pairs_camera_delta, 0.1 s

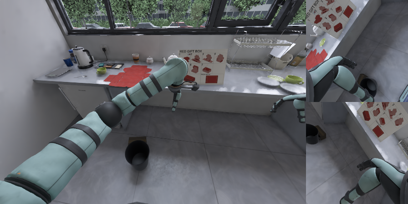R 585 57 448, 4 95 32, -3 -32 95, 81, tips 13 -10 103, 18 89 104, 3 90 105. L 107 22 507, -10 93 34, -29 30 -91, 81, tips 13 10 103, 18 -89 104, 3 -89 105. Base. Head 8 33. Camera 1359, -2 -75 -66

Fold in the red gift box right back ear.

R: position x=+0 y=+0 z=-1 rotation rx=+0.0 ry=+0.1 rz=+0.0 thumb thumb_x=+0 thumb_y=+0 thumb_z=+0 index index_x=+0 index_y=+0 index_z=+0 middle middle_x=+0 middle_y=+0 middle_z=+0 | L: position x=+0 y=+0 z=-1 | base forward=+11 left=+38 turn_left=-0.1
